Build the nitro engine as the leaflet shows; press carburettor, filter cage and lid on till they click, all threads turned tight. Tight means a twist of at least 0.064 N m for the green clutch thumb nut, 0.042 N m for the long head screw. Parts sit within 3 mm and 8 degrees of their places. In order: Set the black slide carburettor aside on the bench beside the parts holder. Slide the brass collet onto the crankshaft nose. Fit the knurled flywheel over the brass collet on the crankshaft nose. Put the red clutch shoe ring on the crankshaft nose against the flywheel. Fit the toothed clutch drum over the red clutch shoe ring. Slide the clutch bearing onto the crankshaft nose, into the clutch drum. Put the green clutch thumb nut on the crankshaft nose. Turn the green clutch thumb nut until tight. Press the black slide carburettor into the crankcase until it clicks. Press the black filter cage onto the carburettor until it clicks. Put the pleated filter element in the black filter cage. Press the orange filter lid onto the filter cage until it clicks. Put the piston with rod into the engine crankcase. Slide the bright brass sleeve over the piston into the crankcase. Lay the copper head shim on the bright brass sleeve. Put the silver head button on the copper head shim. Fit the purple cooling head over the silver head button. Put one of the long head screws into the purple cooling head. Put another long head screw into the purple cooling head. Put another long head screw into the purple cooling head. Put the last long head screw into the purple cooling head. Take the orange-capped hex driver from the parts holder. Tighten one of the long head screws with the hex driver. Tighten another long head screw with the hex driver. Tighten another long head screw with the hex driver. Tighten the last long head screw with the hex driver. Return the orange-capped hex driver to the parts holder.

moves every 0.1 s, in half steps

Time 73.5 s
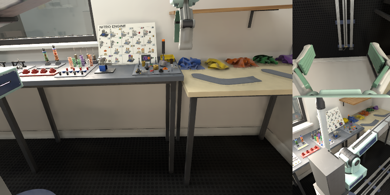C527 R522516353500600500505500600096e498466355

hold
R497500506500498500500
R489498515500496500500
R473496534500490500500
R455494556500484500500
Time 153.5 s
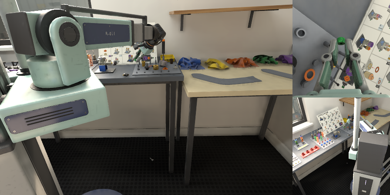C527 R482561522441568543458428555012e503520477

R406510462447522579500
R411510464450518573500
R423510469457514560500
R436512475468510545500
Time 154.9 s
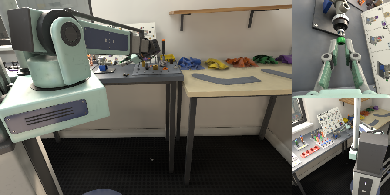C527 R462565515416543533503443582012e497535475

R490500499
R488500499
R488500499
R488500501
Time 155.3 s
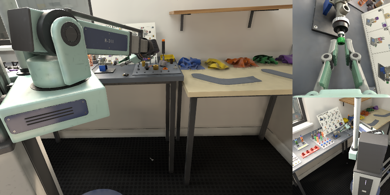C527 R460565515416543533503443582012e496535475

R490500501
R490500501
hold
R500500500
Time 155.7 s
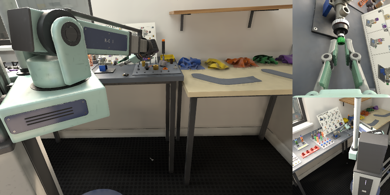C527 R459565515416543533503443582012e495535475

hold
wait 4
R498502500
R496502500498500498500
R496502500488500499500
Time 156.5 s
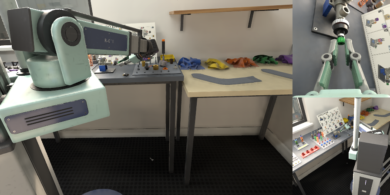C527 R459565515416543533503443582012e495535475

R496502500472500500500
R496502500450500500500
R498502500432500502500
R498502500420500501500
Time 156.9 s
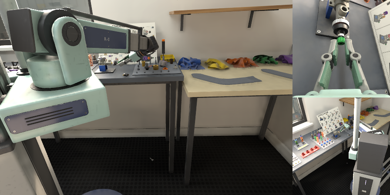C527 R459565515416550521503465594012e495532480

R498502498416500501500
R498502498426500500500
R498502500440500501500
R502502500460502499500
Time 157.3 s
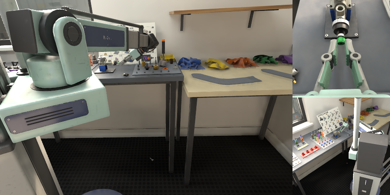C527 R459565515415553501503502600012e496530491

R504502500478502500500
R506502499
hold
hold
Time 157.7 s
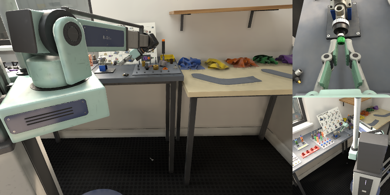C527 R459565515415553498503509600012e497531494

hold
R500500500500500500500
hold
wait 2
R502500500500500500510
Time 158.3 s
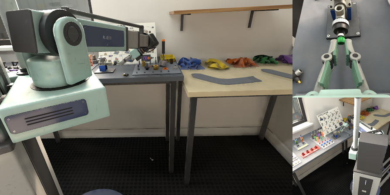C527 R459565515415553498503509600012e497531494

hold
hold
hold
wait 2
R500498500500500480500
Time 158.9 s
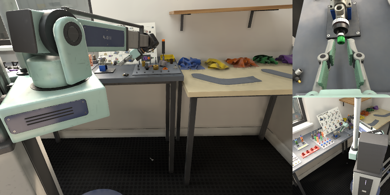C527 R459565515415553498503509600022e497531494

R500498500502498458500
R496496500504496425500
R490494499506496403500
R488490499506496387500
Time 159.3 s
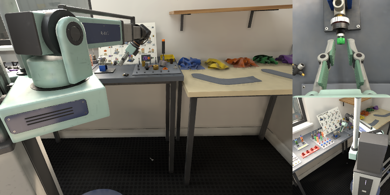C527 R459565515435576497504507600022e486520493

R490488499508494383500
R492486501507496393500
R496486502506496411497
R498486496505498441500
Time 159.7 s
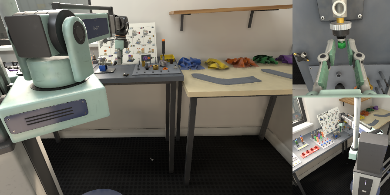C527 R457563515486599499504501600022e460507491

R499492490
R501508488
R501528490500500496500
R501544492
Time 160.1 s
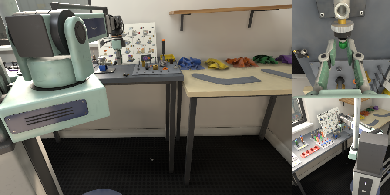C527 R457564514500600501503499600020e453507489

R499552494
R501540506
R500524518
R500496520
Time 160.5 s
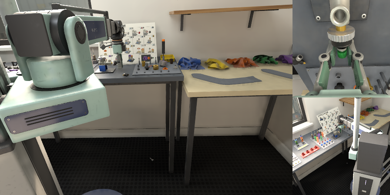C527 R457569515501600500503500600019e453512490

R499472516
R501456508
R500450504
R499460494
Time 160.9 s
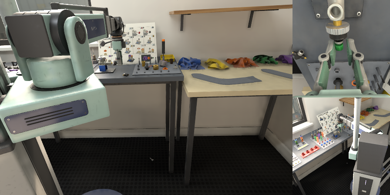C527 R457564516500600500503500600020e453508491

R500478482
R500504480
R501528484
R499546492
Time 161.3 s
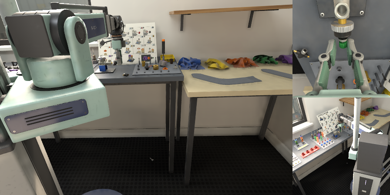C527 R457564514500600501503499600020e453507489

R500552496
R501540506
R500522518
R500494520
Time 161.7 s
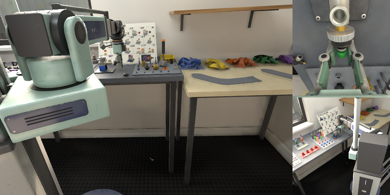C527 R457570515500600500503500600019e453512490

R499472516
R501456508
R500450504
R499460494
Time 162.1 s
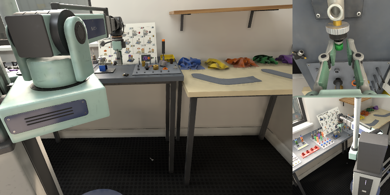C527 R457564516500600500503500600020e453508491

R500478482
R500504480
R500528482
R499546492
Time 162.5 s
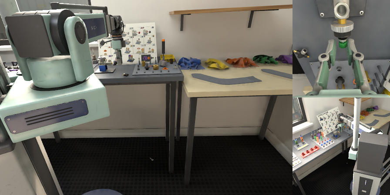C527 R457564514500600501503499600020e453507489

R499552494
R501540506
R500522518
R500494520
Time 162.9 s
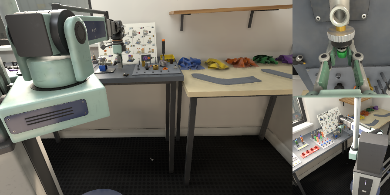C527 R457570515500600500503500600019e453512490

R499472516
R501456508
R500450504
R499460494
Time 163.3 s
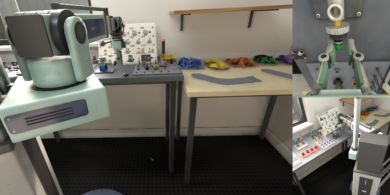C527 R457564516500600500503500600020e453508491

R500478482
R500504480
R500528482
R499544492
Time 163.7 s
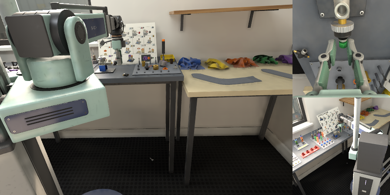C527 R457564514500600501503499600020e453507489

R500550496
R501540506
R500522518
R500496520
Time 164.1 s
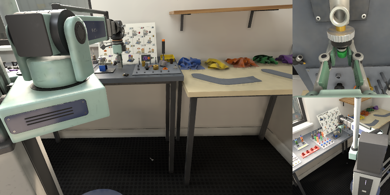C527 R457570515500600500503500600019e453512490

R499472516
R501456508
R500450504
R499460494
